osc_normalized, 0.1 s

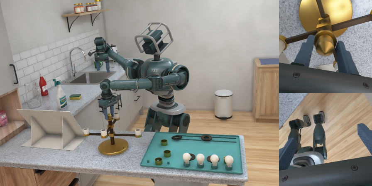R 330 -261 437, 0 0 -100, 0 -100 0, 110. L 554 57 227, 0 -2 -100, 100 6 0, 39. Base. Camera 1530 1430 920, -64 -70 -32, -72 69 -9

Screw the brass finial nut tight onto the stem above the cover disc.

[0.000, 0.000, 0.000, 0.000, 0.000, 0.000, -1.00, 0.003, 0.001, 0.004, -0.001, 0.006, 0.038, 0.66, 0.000, 0.000, 0.000]
